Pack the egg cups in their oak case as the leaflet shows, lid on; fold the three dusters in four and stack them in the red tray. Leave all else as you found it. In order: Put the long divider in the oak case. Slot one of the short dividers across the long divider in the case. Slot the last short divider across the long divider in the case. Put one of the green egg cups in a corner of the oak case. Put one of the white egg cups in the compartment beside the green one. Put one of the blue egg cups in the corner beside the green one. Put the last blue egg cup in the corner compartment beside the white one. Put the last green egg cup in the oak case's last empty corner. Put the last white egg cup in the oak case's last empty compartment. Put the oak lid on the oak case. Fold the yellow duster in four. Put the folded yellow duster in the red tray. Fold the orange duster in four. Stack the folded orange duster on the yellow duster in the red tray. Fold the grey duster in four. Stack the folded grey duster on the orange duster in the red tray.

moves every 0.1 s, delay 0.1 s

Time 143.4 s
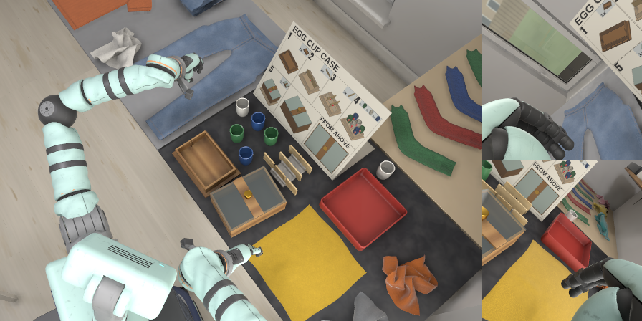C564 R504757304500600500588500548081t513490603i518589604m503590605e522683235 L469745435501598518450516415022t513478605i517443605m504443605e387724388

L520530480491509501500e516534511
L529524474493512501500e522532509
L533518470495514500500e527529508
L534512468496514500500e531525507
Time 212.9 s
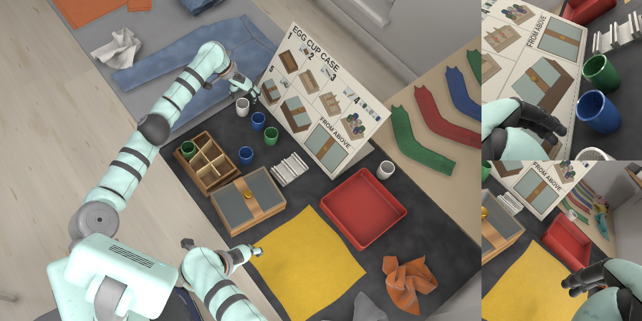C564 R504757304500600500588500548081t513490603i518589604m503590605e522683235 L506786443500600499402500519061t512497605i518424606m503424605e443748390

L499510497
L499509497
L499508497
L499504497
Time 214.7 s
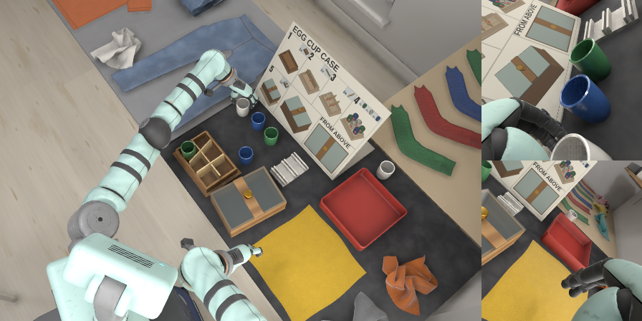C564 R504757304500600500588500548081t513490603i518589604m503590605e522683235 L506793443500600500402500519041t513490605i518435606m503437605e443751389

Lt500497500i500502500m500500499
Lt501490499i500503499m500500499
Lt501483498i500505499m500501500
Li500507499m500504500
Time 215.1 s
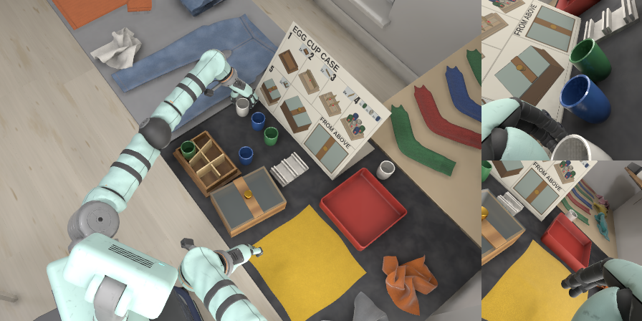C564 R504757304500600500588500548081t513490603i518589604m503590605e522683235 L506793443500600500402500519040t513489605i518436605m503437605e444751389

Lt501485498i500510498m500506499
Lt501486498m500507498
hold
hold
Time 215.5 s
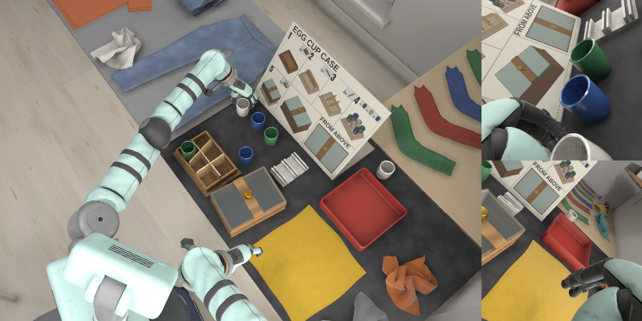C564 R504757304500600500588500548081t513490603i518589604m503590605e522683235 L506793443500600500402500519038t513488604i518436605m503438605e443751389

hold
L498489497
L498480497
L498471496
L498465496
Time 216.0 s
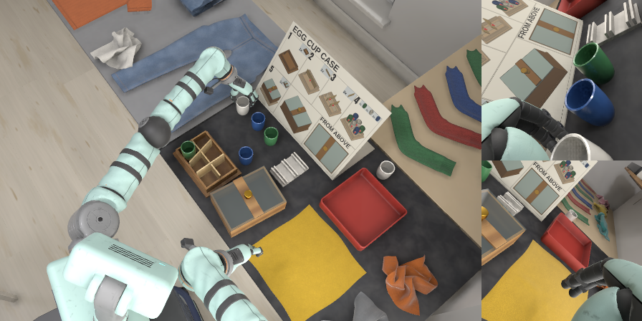C564 R504757304500600500588500548081t513490603i518589604m503590605e522683235 L506789443500600500402500519038t513488604i518436605m503438605e443749390

L499462496
L498464495
L493473489
L487483481
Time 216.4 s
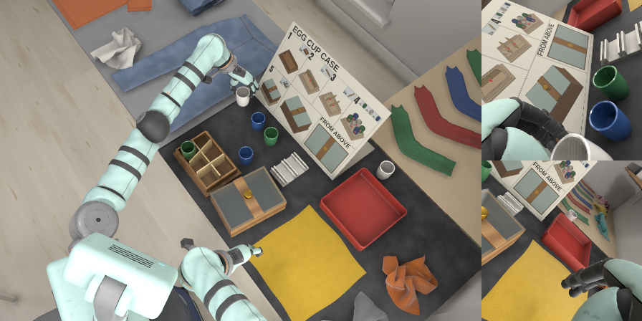C564 R504757304500600500588500548081t513490603i518589604m503590605e522683235 L506773442501600500402500519038t513488604i518436605m503438605e440744391

L482492474
L480497470
L479498468
L480498467
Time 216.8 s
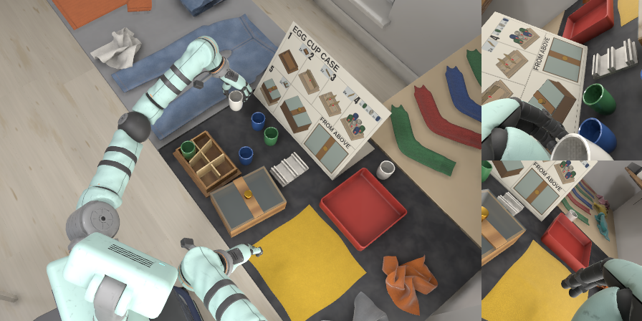C564 R504757304500600500588500548081t513490603i518589604m503590605e522683235 L499770433500600501402500519038t513488604i518436605m503438605e426751394

L480499468
L480499468
L480499469
L480499469
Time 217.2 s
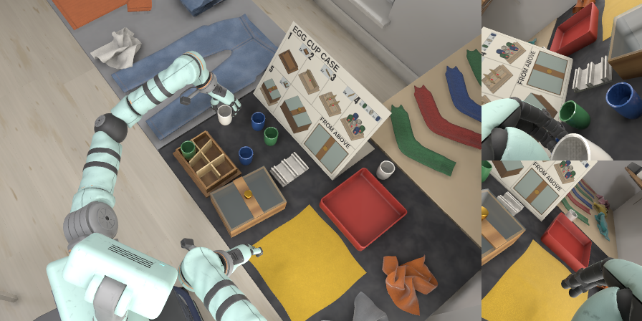C564 R504757304500600500588500548081t513490603i518589604m503590605e522683235 L491770419500600501402500519038t513488604i518436605m503438605e409754394

L480499469
L480499469
L480498468e478501495
L480498469e479504494
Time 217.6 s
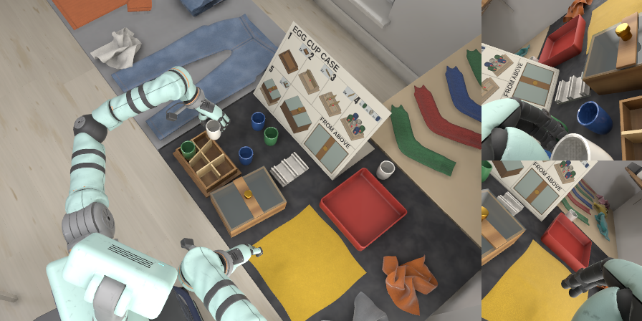C564 R504757304500600500588500548081t513490603i518589604m503590605e522683235 L483770406501600501402500519038t513488604i518436605m503438605e395753392

L480499469e479505493
L480500469499501501500e481505493
L482503473
L486508479
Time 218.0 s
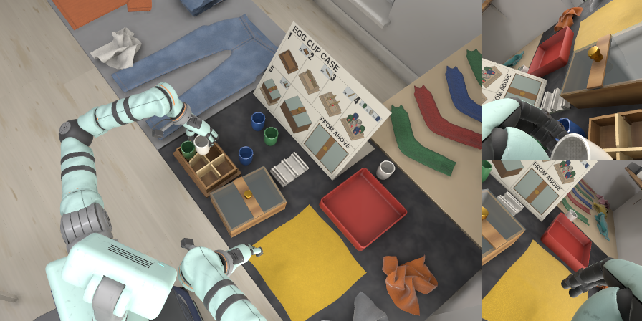C564 R504757304500600500588500548081t513490603i518589604m503590605e522683235 L474770393501600501402500519038t513488604i518436605m503438605e386755389

L492512487
L497513495
L499507499
hold
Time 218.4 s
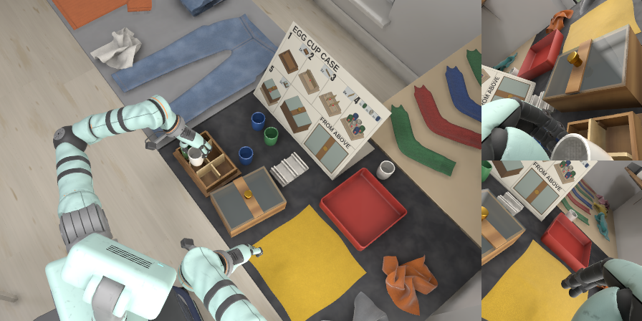C564 R504757304500600500588500548081t513490603i518589604m503590605e522683235 L471776387500600500402500520038t513488604i518436605m503438605e382759386

L499498498
hold
hold
L500498499
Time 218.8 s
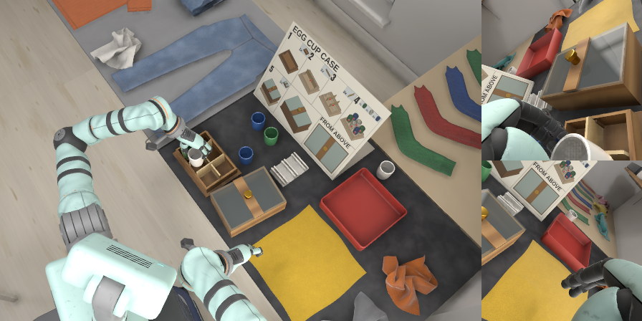C564 R504757304500600500588500548081t513490603i518589604m503590605e522683235 L471776387500600500402500520038t513488604i518436605m503438605e381760386

L500499500
L500499501
L500500501
L500502500
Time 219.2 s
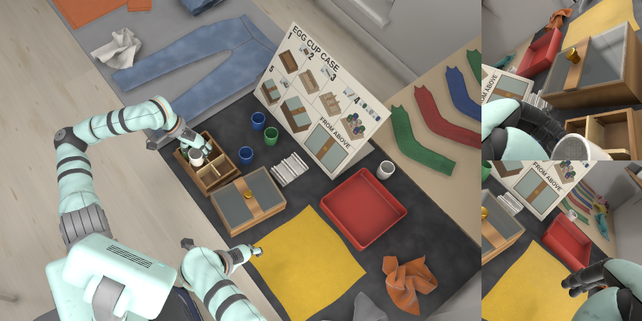C564 R504757304500600500588500548081t513490603i518589604m503590605e522683235 L471777388500600500402500520038t513488604i518436605m503438605e382760386

L500504499
L499504499
L499503499
L499503499
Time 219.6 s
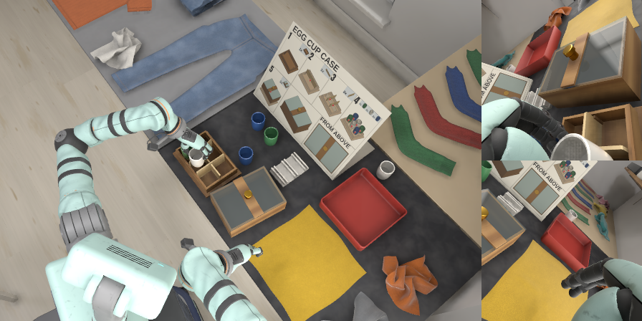C564 R504757304500600500588500548081t513490603i518589604m503590605e522683235 L471779388500600500402500520038t513488604i518436605m503438605e381761386

L499504498
L500504498
L500503499
L499503499
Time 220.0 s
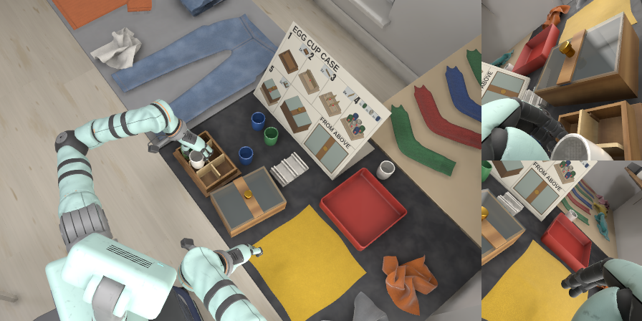C564 R504757304500600500588500548081t513490603i518589604m503590605e522683235 L471782388500600500402500520038t513488604i518436605m503438605e381763385

L499503499
L499503499
L500504499
L500504498
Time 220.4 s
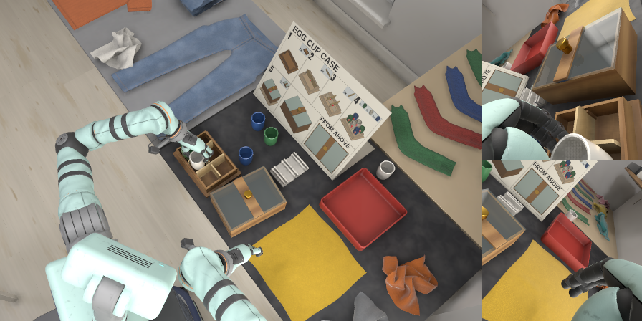C564 R504757304500600500588500548081t513490603i518589604m503590605e522683235 L471784388500600500402500520038t513488604i518436605m503438605e381765385

L499503498
L499503499
L499504499e502508498
L499504499
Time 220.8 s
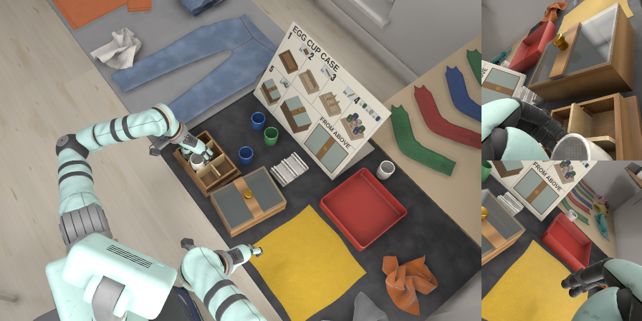C564 R504757304500600500588500548081t513490603i518589604m503590605e522683235 L471787388500600500402500520038t513488604i518436605m503438605e381766384

L500503499i498509499m501506499
L500502499
hold
L499499498
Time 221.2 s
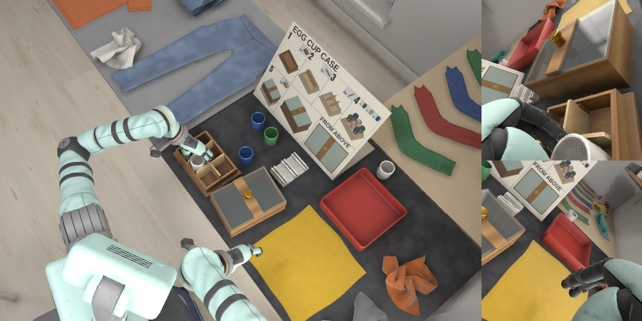C564 R504757304500600500588500548081t513490603i518589604m503590605e522683235 L471789388500600500402500520038t513488604i517436606m504438605e381769383

L499499498
hold
hold
Lt501489499i500507499m500505499
L500498499t500496500i500502500m500502500
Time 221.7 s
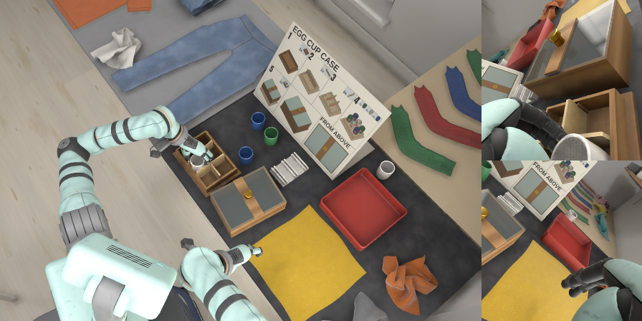C564 R504757304500600500588500548081t513490603i518589604m503590605e522683235 L471789388500600500402500520038t513488605i517436606m504438605e381769383

Lt500501500i500499500m500499500
Lt500501500m500498500
Lt500501500i500498500m500498500
Lt500502500i500497500m500497500
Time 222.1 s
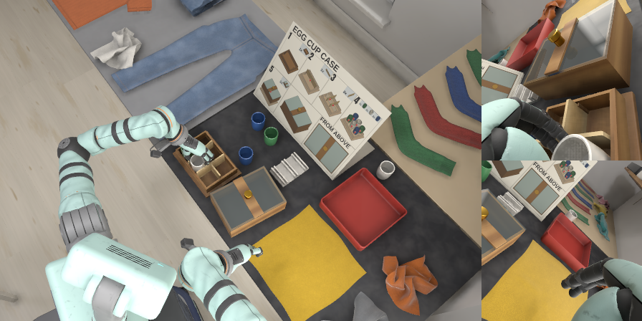C564 R504757304500600500588500548081t513490603i518589604m503590605e522683235 L471789388500600500402500520042t513490605i517435606m503437606e381769383

Lt500505500i500493500m500493500
Lt500506500i500493500m500491500
Lt500504500
Lt500500499
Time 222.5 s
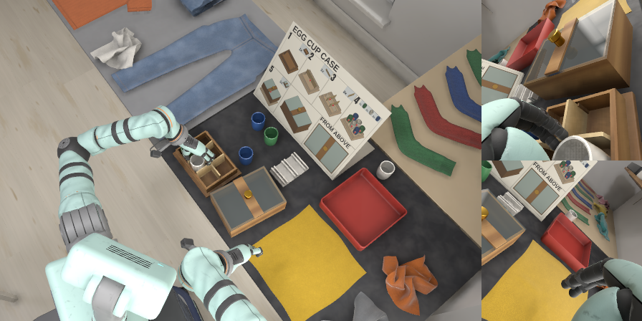C564 R504757304500600500588500548081t513490603i518589604m503590605e522683235 L471789388500600500402500520054t513495605i517428606m503429606e381769383

Lt500499500i501500500m500499500
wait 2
L499493499
L499488499
L499486498
